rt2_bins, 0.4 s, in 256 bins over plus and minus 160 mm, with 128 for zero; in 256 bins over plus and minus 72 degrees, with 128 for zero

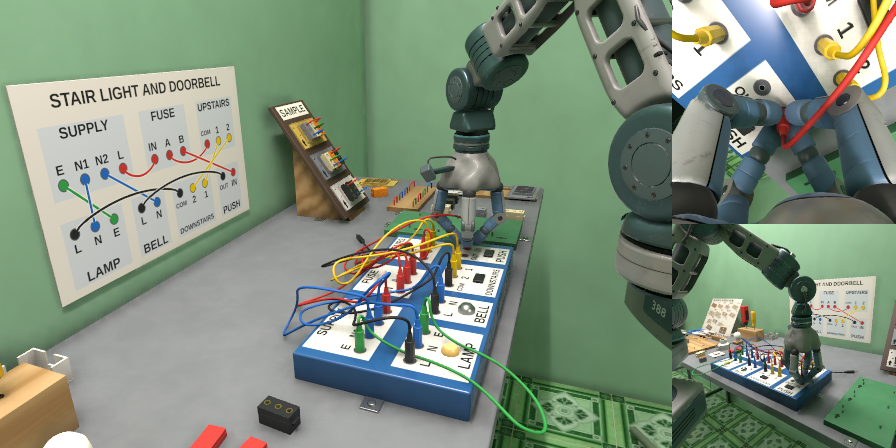R 277 -343 63, 0 0 -100, -42 -91 -1, 11, tips 0 -15 153, 15 0 154, 0 14 154, -15 0 154. Base. Camera 651 449 396, -16 -93 -33, -98 18 -5

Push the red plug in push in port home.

0 128 127 158 128 128 128 242 128 129 128 128 128 128 128 128 128 129 128 128 128 128 128
